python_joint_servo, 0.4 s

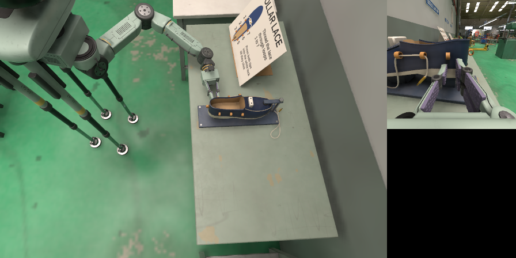R joints -70 91 106 93 -14 47 110, 806 1 88, 38 -93 -3, -93 -38 0, 18. Torso joints 599. Base. Camera 809 -526 1024, -7 35 -93, 98 21 0
arm.servo_j([-1.225, 1.589, 1.848, 1.618, -0.236, 0.821, 1.925])
arm.gripper.move(0.018)
torso.move(0.599)
base.move(0.000, 0.000, 0.000)

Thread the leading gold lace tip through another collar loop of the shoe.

arm.gripper.move(0.012)
